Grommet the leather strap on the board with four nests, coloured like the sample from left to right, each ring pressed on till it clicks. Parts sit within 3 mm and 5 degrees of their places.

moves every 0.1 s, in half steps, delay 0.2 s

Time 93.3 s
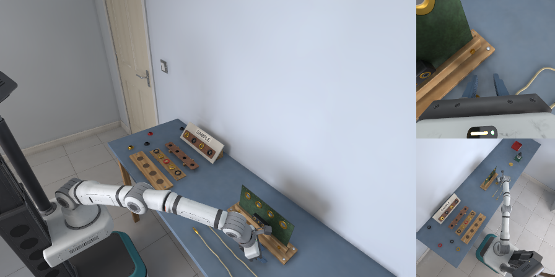C534 R559719371556583500501500400036e439673401

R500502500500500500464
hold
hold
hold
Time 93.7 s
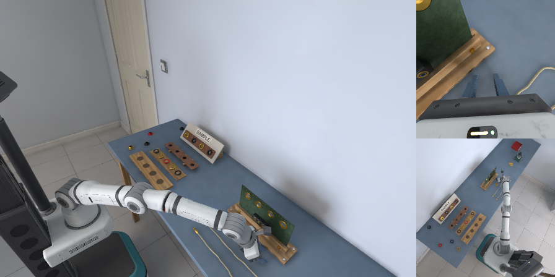C534 R559720371556583500501500400036e439673401

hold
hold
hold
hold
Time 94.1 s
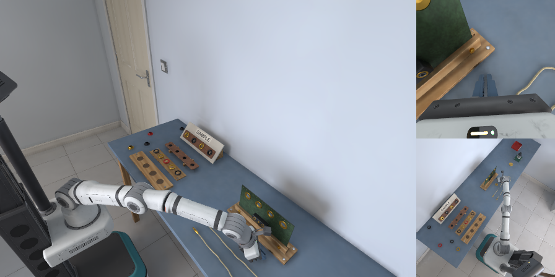C534 R559720371556583500501500400006e439673401

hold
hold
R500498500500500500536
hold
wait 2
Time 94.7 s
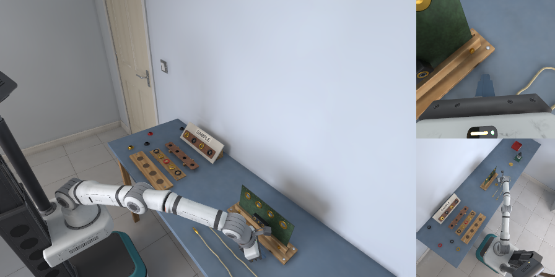C534 R559720371556583500501500400000e439673401

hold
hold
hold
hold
